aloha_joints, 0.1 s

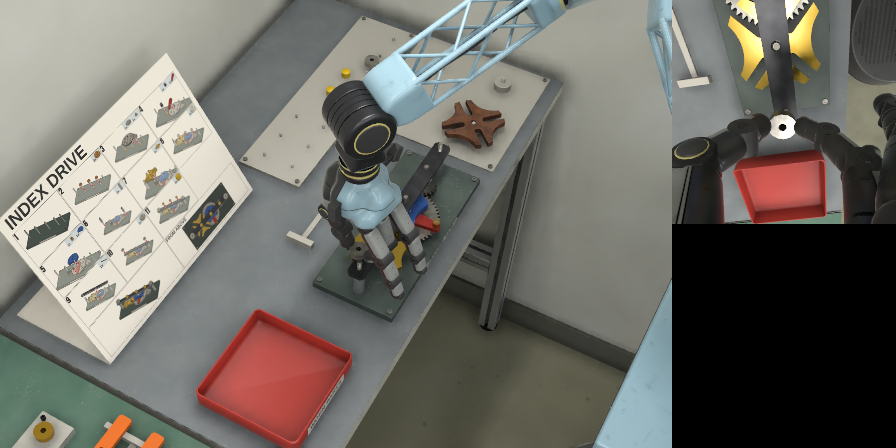R joints 46 50 76 116 -55 64 -115, 621 76 112, -2 -1 -100, -99 16 2, 22, tips 0 -25 176, 30 96 176, 0 20 178, -30 98 175. Torso joints 495. Base. Camera 154 940 1371, 32 -54 -78, -86 -51 0
[0.807, 0.873, 1.322, 2.016, -0.963, 1.125, -2.011, 0.15, 0.000, -0.025, 0.176, 0.030, 0.096, 0.176, 0.000, 0.020, 0.178, -0.030, 0.098, 0.175, 0.495, 0.000, 0.000, 0.000]

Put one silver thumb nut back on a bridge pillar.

[0.795, 0.878, 1.311, 2.022, -0.969, 1.116, -1.998, 0.05, 0.000, -0.016, 0.172, 0.030, 0.096, 0.176, 0.000, 0.007, 0.173, -0.030, 0.098, 0.175, 0.495, 0.000, 0.000, 0.000]
